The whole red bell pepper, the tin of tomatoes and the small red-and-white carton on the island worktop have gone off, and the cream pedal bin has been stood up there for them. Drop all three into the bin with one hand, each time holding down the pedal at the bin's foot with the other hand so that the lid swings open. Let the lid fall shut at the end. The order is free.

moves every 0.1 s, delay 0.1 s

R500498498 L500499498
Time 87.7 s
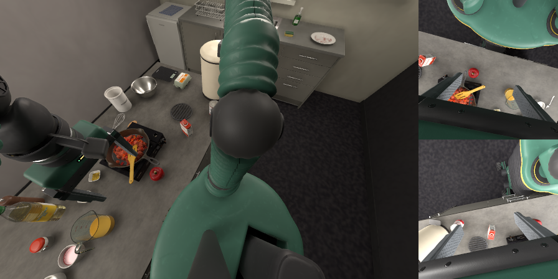C561 R517588353500600500462500408110e512538277 L442588273500600500462500408110e470539202 E433561

B499497497
B498488489
B495476478
R505501505 B492465467
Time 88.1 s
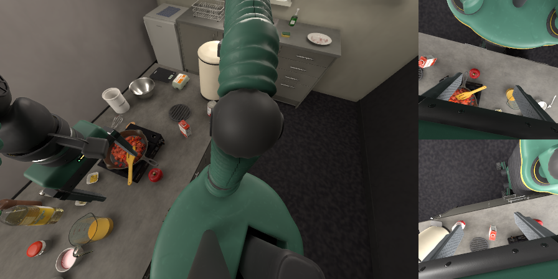C561 R517587354501600501462501408110e514538281 L442588274501600501462501408110e472539206 E433561

B490455457
B488447450
B486441445
B485439441
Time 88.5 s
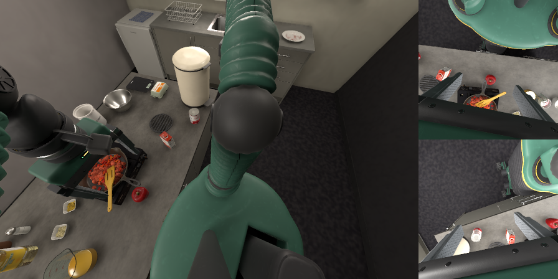C561 R518588355500600500462500408110e514538280 L443588275500600500462500408110e471539205 E433561

B485438440
B485440441
B486443444
B487449450
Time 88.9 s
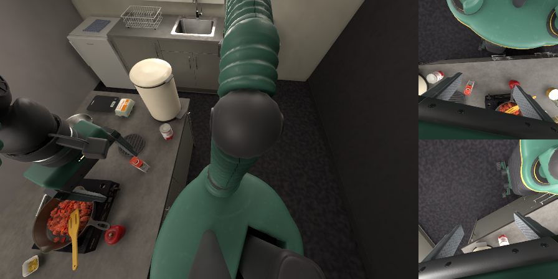C561 R517588352500600499462499408110e511538275 L442588272500600499462499408110e469539201 E433561

B490456458
B492465467
B495476477
B498488488
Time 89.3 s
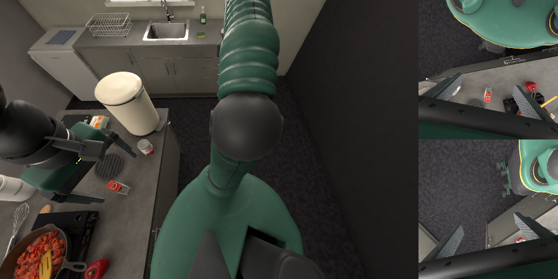C562 R516589351500600499462499408110e510538272 L441588271500600499462499408110e468538197 E433561

B501494493
B503489489
B506477478
B509465467
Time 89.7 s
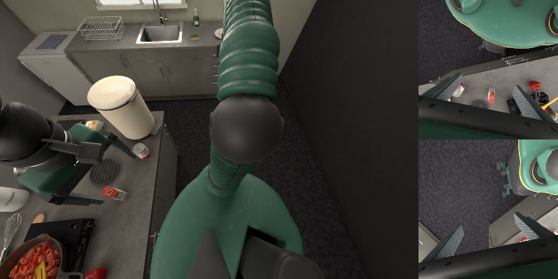C561 R517586353500600501462501407110e513538280 L442587273500600501462501407110e471539206 E433561

B512455458
L508500520 B514447450
B515441444
B515438440
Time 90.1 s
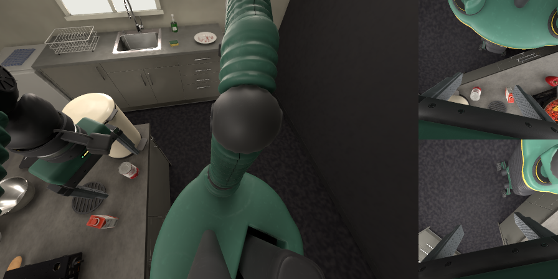C561 R518588355500600500462500408110e514538281 L443588275500600500462500408110e471539206 E433561

B515438439
B514440440
B514443443
B513447447
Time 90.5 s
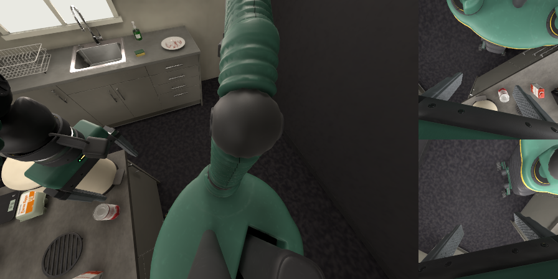C561 R517588353500600499462499408110e512538276 L442588273500600499462500408110e470539201 E433561

B511454454
B509462464
B508473474
B505484485
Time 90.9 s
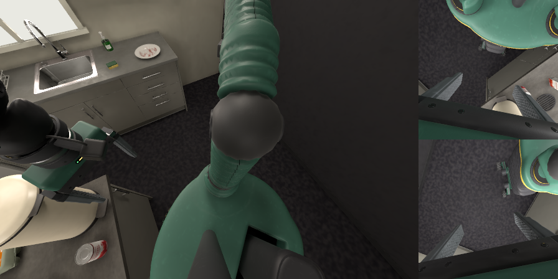C562 R517589351500600499462499408110e511538272 L442588271500600499462499408110e469538198 E433561

hold
hold
hold
hold
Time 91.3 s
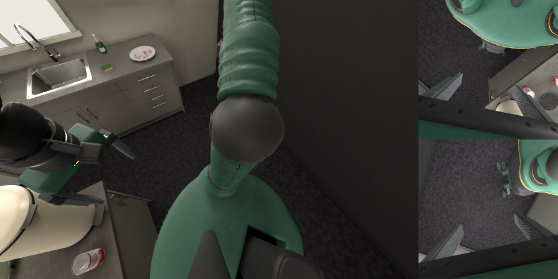C561 R516588351500600500462500408110e511538274 L441587271500600500462500407110e470538200 E433561

hold
hold
hold
hold
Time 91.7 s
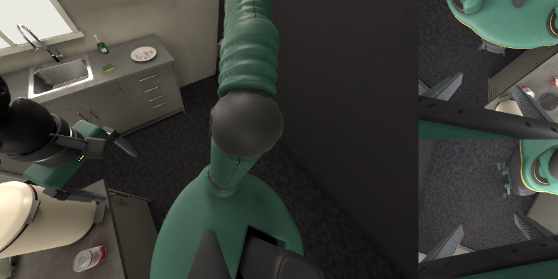C561 R517588353500600500462500408110e512538277 L442588273500600500462500408110e470539203 E433561

hold
hold
hold
E510499
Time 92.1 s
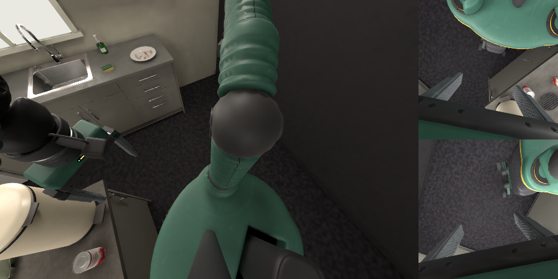C561 R517588353500600500462500408110e512538276 L442588273500600500462500408110e470539202 E433561

E532498
R501499500 E561495
E592493
E619491
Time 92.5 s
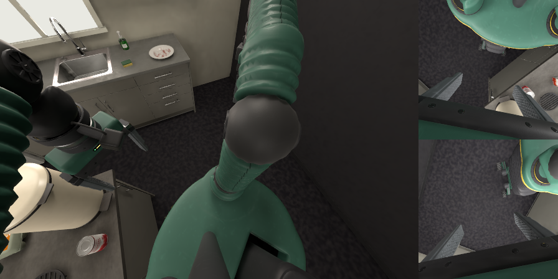C560 R542588346500600500443500418110e521538273 L452588284500600500443500418110e464539209 E445560

E641490
E655488
E661488
E658488
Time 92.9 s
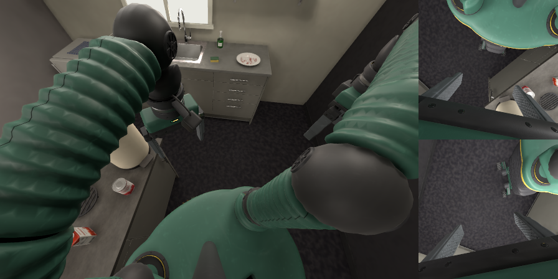C557 R601589298500600500405500468110e541539252 L492589302500600500405500468110e457540235 E482557

E646489
E627490
E601492
L499499499 E570495
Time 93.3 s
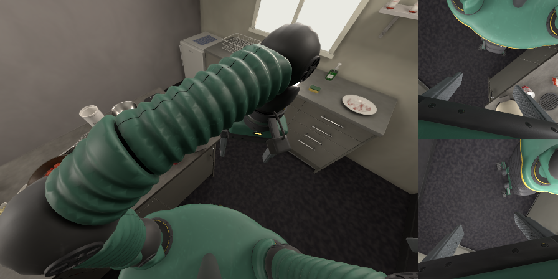C555 R621590231500600500403500526110e545540226 L532590294500600500403500526110e465541258 E515555

hold
hold
hold
hold
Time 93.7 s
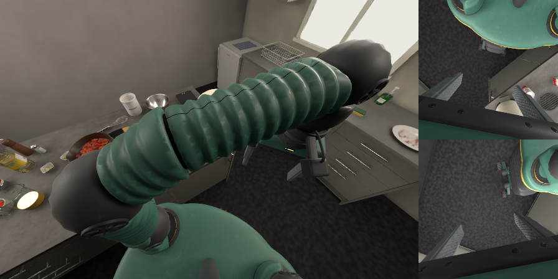C554 R620590215500600500408500538110e544540220 L540590289500600500408500538110e469541262 E523554

hold
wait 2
R497498508500500500460 L490498505
R496498517500500500460 L479497511
R494498527500500500460 L466496518
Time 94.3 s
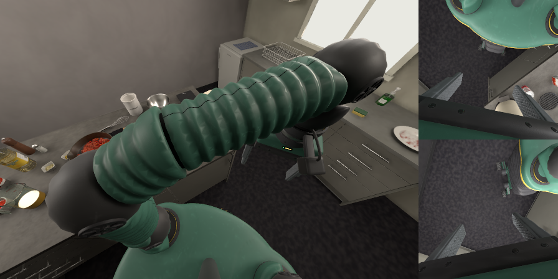C554 R619590218500600500408500538087e543540220 L536590292500600500408500538110e466540262 E523554

R492499535501499500460 L456495524
R490500541501498499460 L450495528
R489501544502498499460 L449495529
R488503545502498500460 L449495529
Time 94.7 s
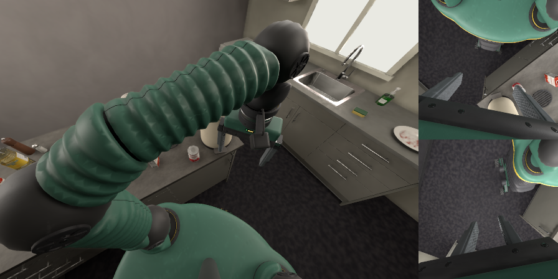C554 R616591234500600501407500536030e541540220 L517588303501600500408501538110e456540258 E523554

R488505545503497500470 L450495528
R487507544503497500500 L450496528
R485508543504496500500 L449497527
R484510542504496499500 L448499526
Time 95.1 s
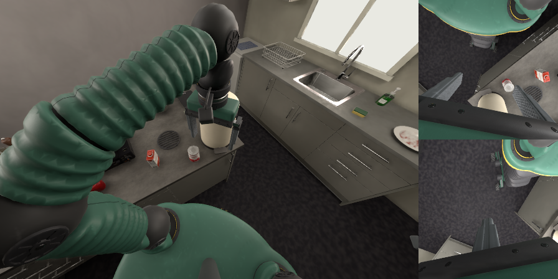C554 R611594253500600504405499532000e540540220 L497587314501600500408501538110e451540255 E523554

R482511542504496499500 L447501525
R481513541504496499500 L447504524
R480515539505495500500 L447506522
R480516538505495500500e496501503 L447508520
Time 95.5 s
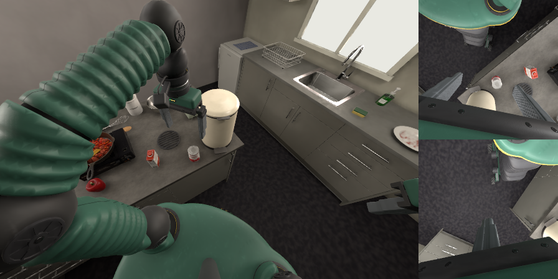C554 R603600271500600509403498526000e539540220 L475589324501600499408501538110e449540254 E523554

R479517536504495500500 L447510519
R478519535504496499500 L447513518502499501500e495500502
R477521535505496499500 L447516516503499501500
R476521533505495499500 L448519513505498500500
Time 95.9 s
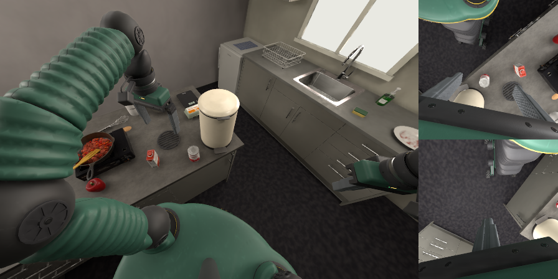C554 R594609286500599514402497519000e539540221 L453595332501600501407500538110e447540254 E523554

R476522531504495500500 L448522510506497500500
R475523529504496500500 L450524508508497500500
R475524529504496500500 L452527507509496499500e498501493
R476524529505495499500 L453529504509496499500e500501493
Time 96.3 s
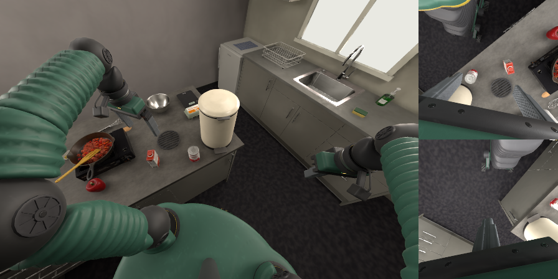C554 R583619300499598519401497513000e542540222 L432606336503599511406499533110e446541252 E523554

R476525528505495500500 L453530501510495499500e502500495
R475526528504496500500 L454530499510495499500
R475525528504496500500 L453530496510495499500
R475525528504495499500 L455530493510496499500
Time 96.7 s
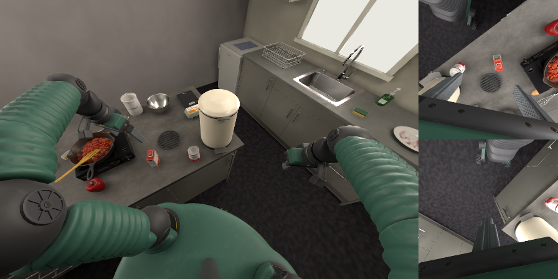C554 R572631312498597524400497506000e549540226 L412619336504597524404498527110e447541252 E523554

R476524528504495499500 L457530491510496499500
R480520523504496500500 L464525490508496499500
R485516518504497500500 L472519490506497500500e521499539
R488514515503498500500 L476515492505497501500e530503560
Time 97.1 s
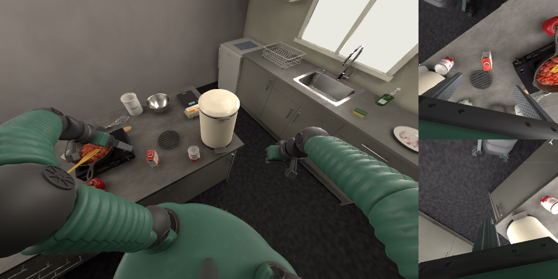C554 R564640322498596528400498500000e558541233 L397631332506593535402498522110e451540261 E523554

R487515517503498500500 L473515492506497501500e515508558
R484518522503497500500 L468522488507497499500e491511547
R478521524503496500500 L462526483508496499500e475514538
R474523526504495499500 L458528478509495499500e464517533
